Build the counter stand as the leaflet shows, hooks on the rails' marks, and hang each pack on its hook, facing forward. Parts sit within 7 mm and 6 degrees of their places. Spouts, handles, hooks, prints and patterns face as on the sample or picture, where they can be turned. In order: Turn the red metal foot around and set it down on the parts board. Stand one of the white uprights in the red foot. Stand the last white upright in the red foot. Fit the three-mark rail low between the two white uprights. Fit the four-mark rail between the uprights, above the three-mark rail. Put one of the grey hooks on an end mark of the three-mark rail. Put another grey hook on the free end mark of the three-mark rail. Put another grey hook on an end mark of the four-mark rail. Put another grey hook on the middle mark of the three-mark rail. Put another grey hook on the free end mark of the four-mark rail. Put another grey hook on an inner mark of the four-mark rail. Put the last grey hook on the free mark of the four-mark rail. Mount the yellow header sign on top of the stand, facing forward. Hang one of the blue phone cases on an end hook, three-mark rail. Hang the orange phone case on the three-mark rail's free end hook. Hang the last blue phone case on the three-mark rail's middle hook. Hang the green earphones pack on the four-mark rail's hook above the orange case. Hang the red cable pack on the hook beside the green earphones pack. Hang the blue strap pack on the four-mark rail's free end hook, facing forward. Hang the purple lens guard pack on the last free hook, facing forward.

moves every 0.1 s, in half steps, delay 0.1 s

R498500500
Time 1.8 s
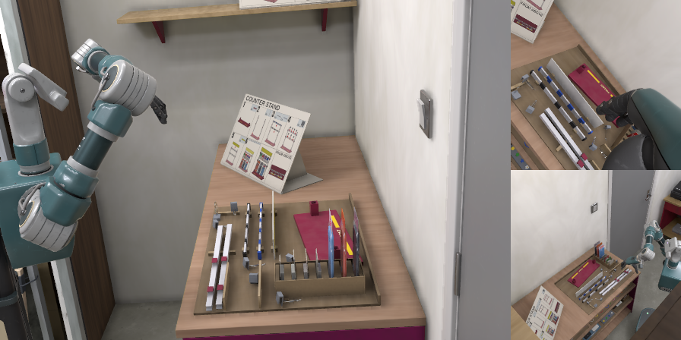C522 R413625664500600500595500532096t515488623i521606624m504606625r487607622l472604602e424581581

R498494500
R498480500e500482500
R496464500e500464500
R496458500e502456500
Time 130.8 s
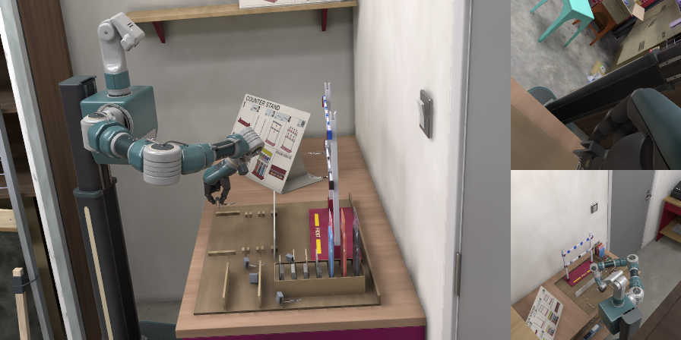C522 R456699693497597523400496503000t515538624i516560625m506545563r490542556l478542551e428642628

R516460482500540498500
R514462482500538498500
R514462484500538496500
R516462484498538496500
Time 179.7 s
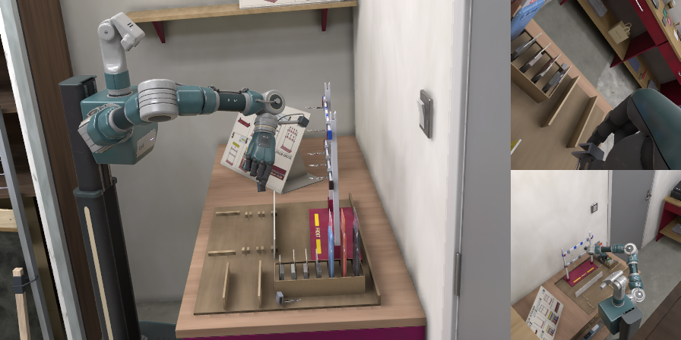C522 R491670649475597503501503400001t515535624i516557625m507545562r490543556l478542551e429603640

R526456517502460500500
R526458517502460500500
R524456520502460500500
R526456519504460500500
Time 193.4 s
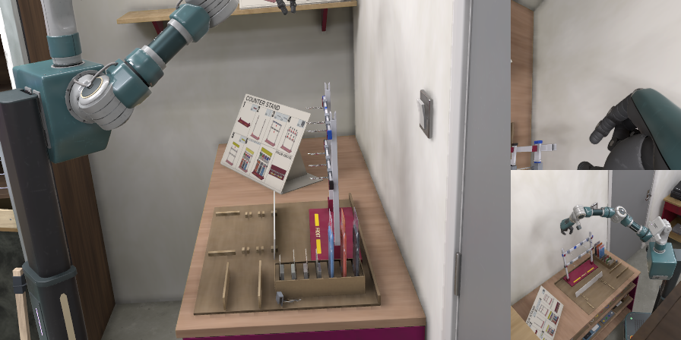C522 R520564712520596479563504578012t515528624i515566626m506544574r490540566l479539559e469544631

hold
hold
R496500496
R491508487500494500500
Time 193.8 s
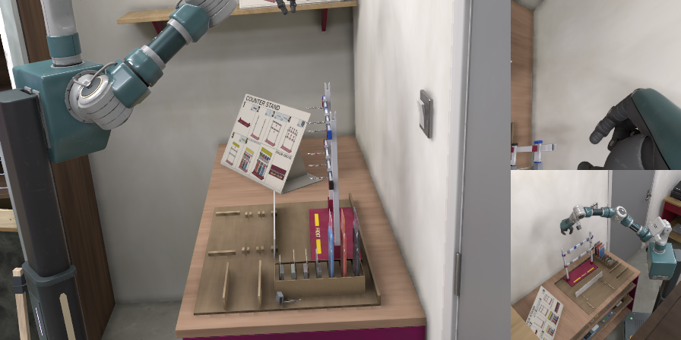C522 R520564712520596479563504578012t515528624i515566626m506544574r490540566l479539559e469544631

R485520475500486502500
R479534456500476504500
R474546440498468504500
R471554433498462504500
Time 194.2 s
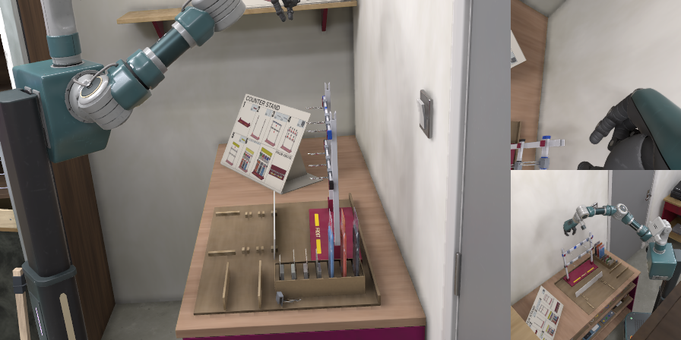C522 R517569706521596481553505585012t515528624i515566626m506544574r490540566l479539559e474546621

R469556431498462504500e536540400
R467558433501462506500e528542405
R467558433499460506500e523546409
R471562431499460506500e519552416
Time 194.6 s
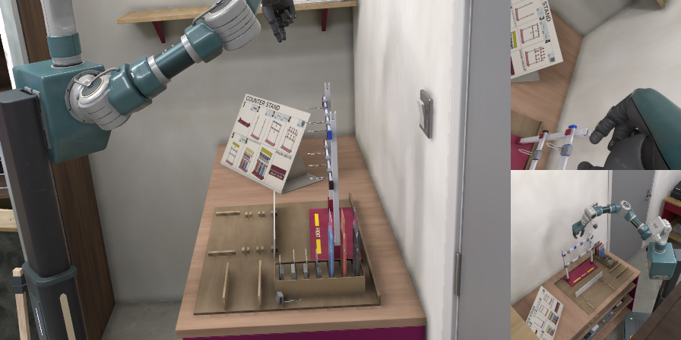C522 R512582692522597487527507596012t515528624i515566626m506544574r490540566l479539559e482553600

R473562431499462506500
R474566430497462506500
R474566430496460504500
R477570432496460504500
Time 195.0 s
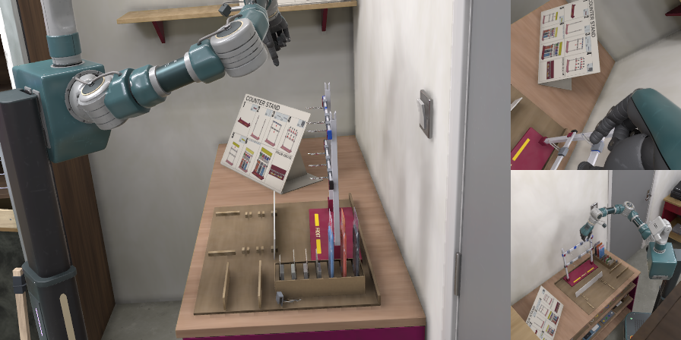C522 R507595677521597491499509600012t515528624i515566626m506544574r490540566l479539559e485564582

R479572432496462504500
R481574432494462505500e487546437
R481572432494462505500e484542439
R481574432494460505500e482542444
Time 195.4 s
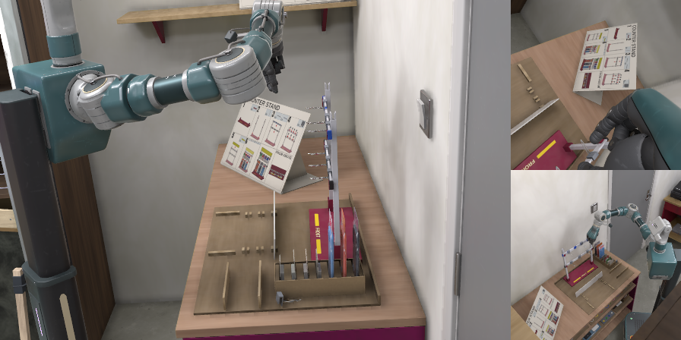C522 R503610663521598495471511595012t515528624i515566626m506544574r490540566l479539559e484575568

R481576432494460505500e483542452
R483580431494460503500e479538450
R485582431496462502500
R487584431494462503500
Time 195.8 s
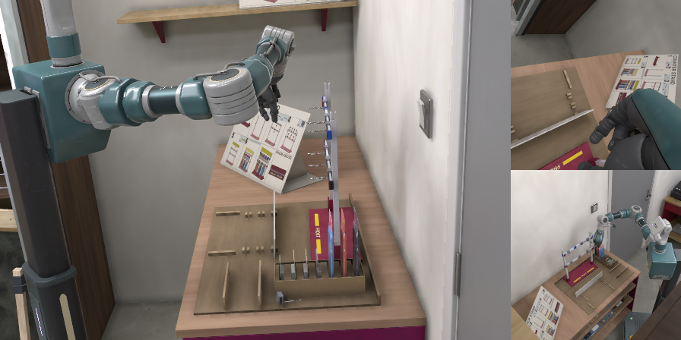C522 R500627648519598498445513583012t515528624i515566626m506544574r490540566l479539559e480583557

R487586431494460501500
R489588433494460501500
R489588433494462501500
R491588433494462501500
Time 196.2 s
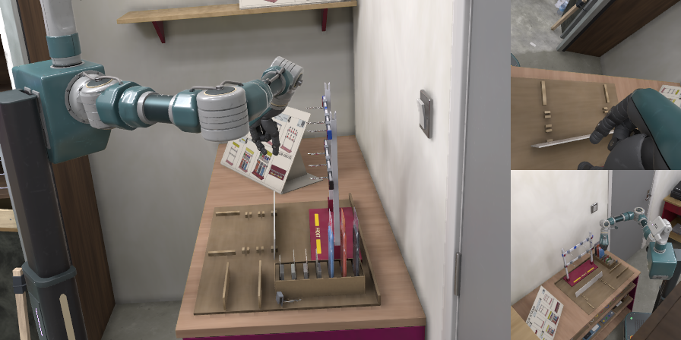C522 R498645634518598499424514564012t515528624i515566626m506544574r490540566l479539559e476590550

R491590433494462501500
R491590433494462501500
R493592434494462499500
R495592436494462499500e500508496
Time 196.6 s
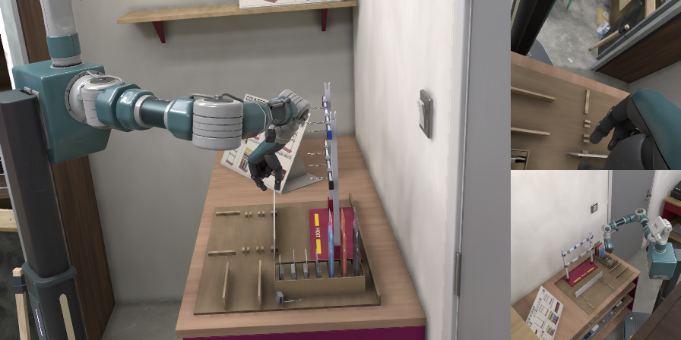C522 R496664619518598500410516540012t515528624i515566626m506544574r490540566l479539559e473593546

R497592436496464498500e500506500
R497592438496464498500
R497594438496464496500
R497594438496464496500
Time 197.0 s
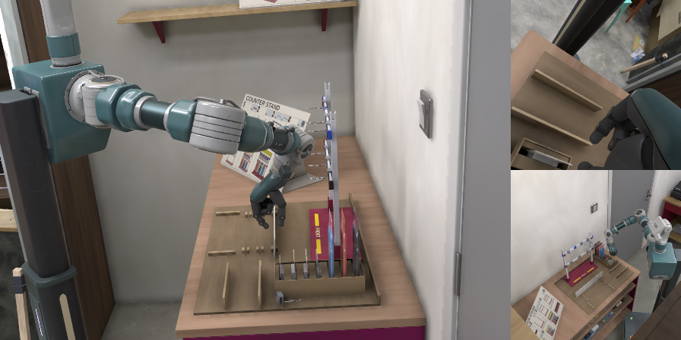C522 R496684606518598502403517515012t515528624i515566626m506544574r490540566l479539559e472595546

R497594438496464496500
R498590440494466499500
R498584446496468498500
R497566456496476498500
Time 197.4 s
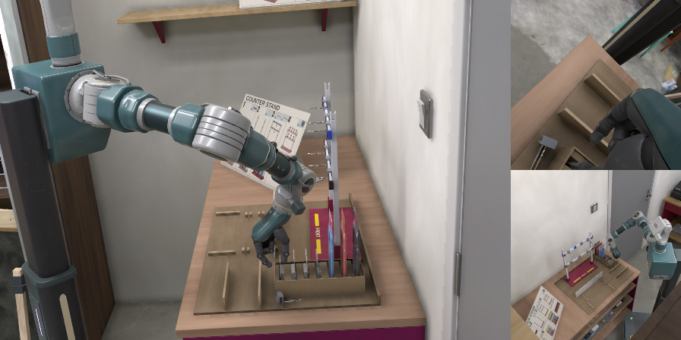C522 R497703593518598503402519489012t515528624i515566626m506544574r490540566l479539559e474600548

R497546470498482498500
R496522484
R497506494500496498500
hold
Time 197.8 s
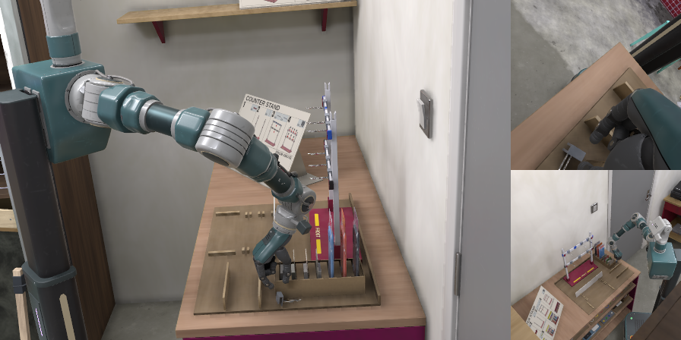C522 R497712587519598504404519478012t515528624i515566626m506544574r490540566l479539559e475603550

hold
hold
hold
R498498502
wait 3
R500510500498502500500e509500513
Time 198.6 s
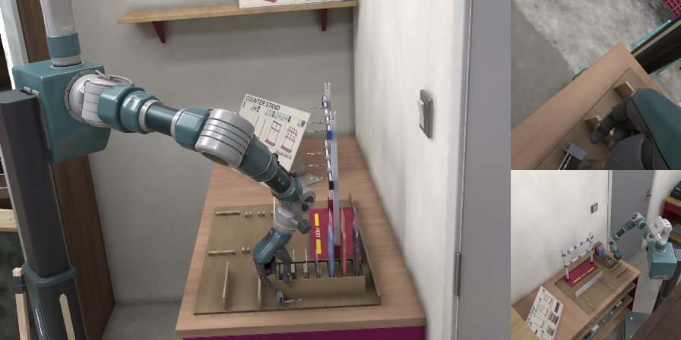C522 R497712588519598504404520478012t515528624i515566626m506544574r490540566l479539559e475603550

R502522498
R502532498498502500500
R496536496
R494534499500502500500
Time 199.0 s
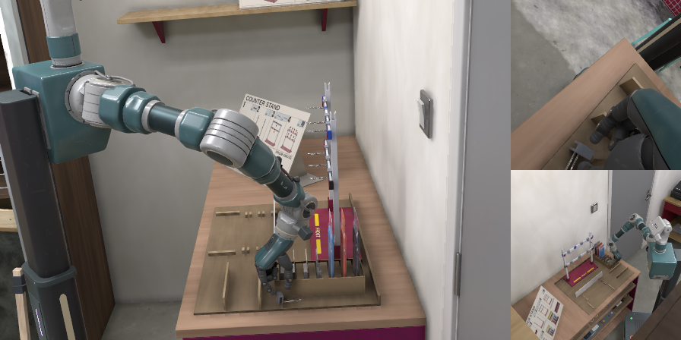C522 R498717587519598503404519479012t515528624i515566626m506544574r490540566l479539559e477604554

R492526499
R494514501
hold
hold
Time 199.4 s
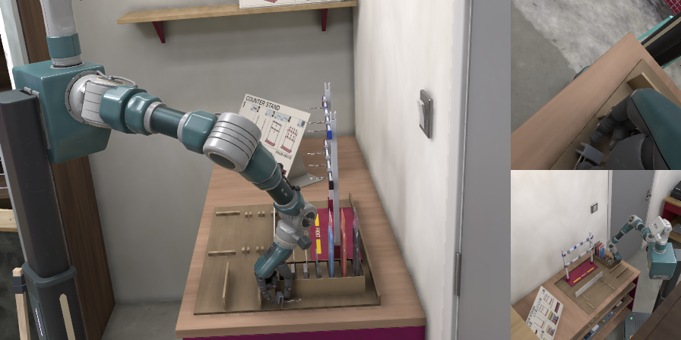C522 R497722587519598503404519480012t515528624i515566626m506544574r490540566l479539559e478607556

Rt500503500i500497500
Rt500505500i501494500
hold
Rt500504500i501494500
Rt499504500i500494500
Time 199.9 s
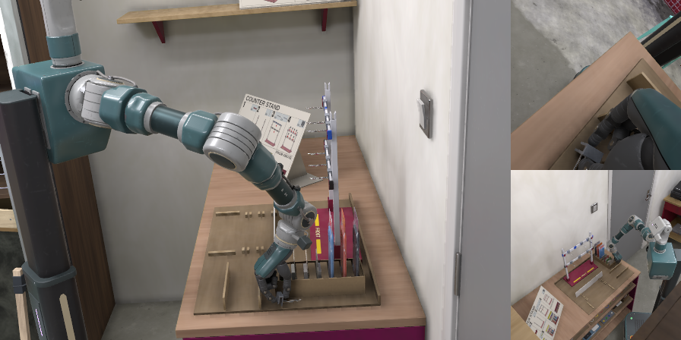C522 R497722587519598503404519480006t515532624i516561626m506544574r490540566l479539559e478607556

Rt500502500i500498500
Rt500504499i500495498
Rt501509497i501490496m500500497r500500497l500500498
Rt501512496i502487495
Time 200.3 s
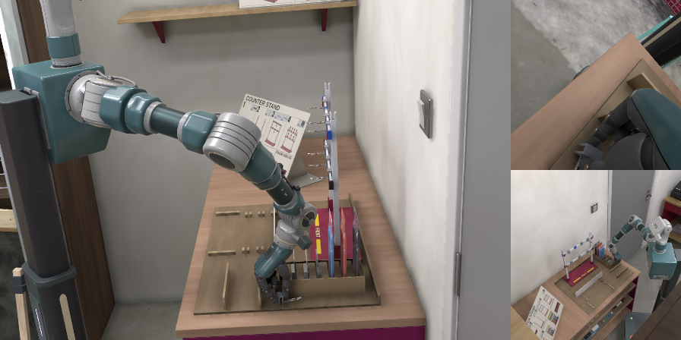C522 R497721587519598503404519480003t515533625i516559626m506544574r490540566l479539559e478607556

Rm500500497r500500497l501500497
Rt501512496i502487495m500500497r500500497l501501497
Rm500500497r500500497
Rm500500497r500500497l500500498
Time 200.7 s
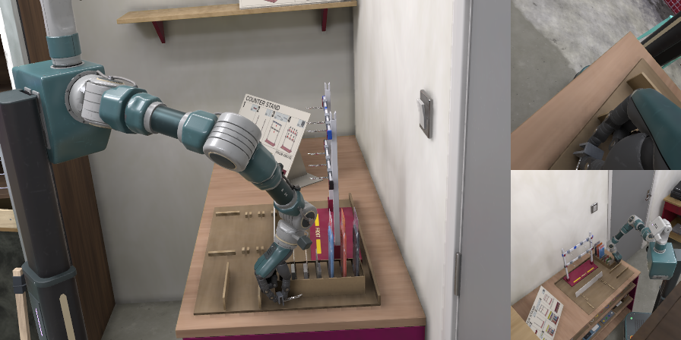C522 R497722587519598503404519480001t515535624i516557625m506544571r490540562l479539556e478607556

R496496500m500500497r500500497l500500498
R498480500498500504500
R498460500499502510500m500500497r500501498l500501498
R492442503498508514500
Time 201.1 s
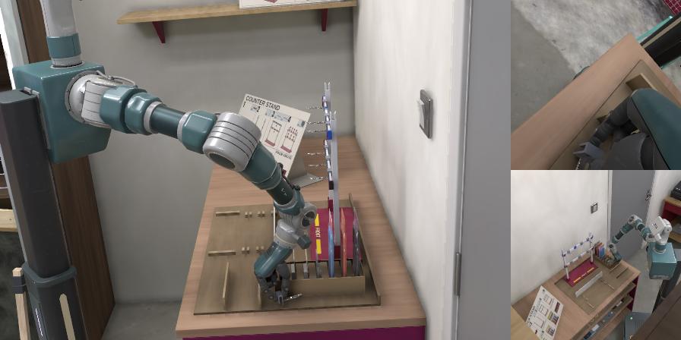C522 R497720587518598503404518480001t515535624i516557625m506544567r491540559l479540553e478606556

R484434504498516514500m500500497r499501498l500501498
R477440509499528508500
R469456507498536502500
R465464510500538498500m500501499r500502499l500501499
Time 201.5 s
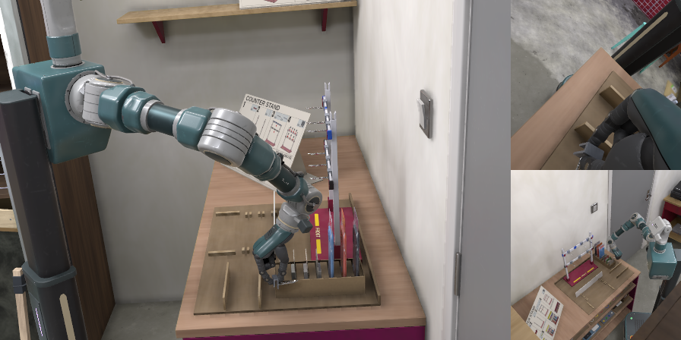C522 R494708588509600500401509491001t515535624i516557625m506545564r490541557l478541551e476602551

R465466510500538496500
R467464512500538496500
R471464513500538498500
R473466515500538498500
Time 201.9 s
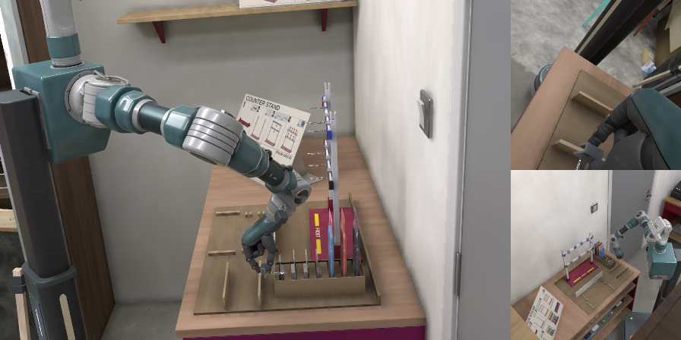C522 R488701590511599497402512518001t515535624i516557625m506545563r490543556l478542551e469599542

R473466515500540498500
R476464517500540498500
R478464518500538498500
R480466520500538498500
